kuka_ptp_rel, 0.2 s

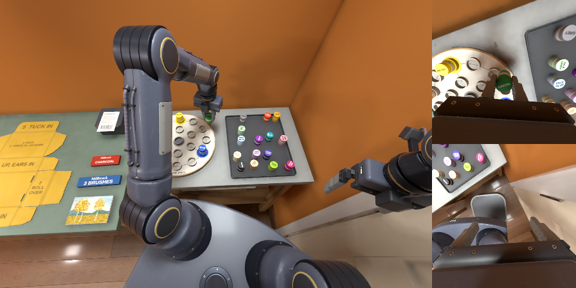R joints -19 -16 -2 120 -20 83 21, 261 -229 314, 0 0 -100, 0 -100 0, 110. L joints -8 41 -18 90 -11 49 4, 517 256 102, 1 0 -100, 4 -100 0, 31. Torso joints 530. Base. Head 22 58. Camera 36 26 729, 49 20 -85, 38 -93 0

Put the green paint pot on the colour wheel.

R: PTP_REL {A1 0.01, A2 0.05, A3 -0.02, A4 -0.02, A5 0.00, A6 -0.02, A7 -0.01}
L: PTP_REL {A1 2.99, A2 -0.59, A3 -0.42, A4 3.61, A5 -0.28, A6 -4.16, A7 -2.29}
L: GRIP(21.1)
